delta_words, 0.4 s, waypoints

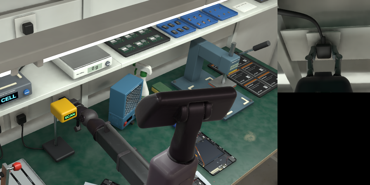R -224 1112 1375, -65 23 73, -75 1 -67, 35. Camera 1260, 6 60 80, 100 -10 0

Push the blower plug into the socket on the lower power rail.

R left 1 up 1 away 2 tipleft 1 open 13
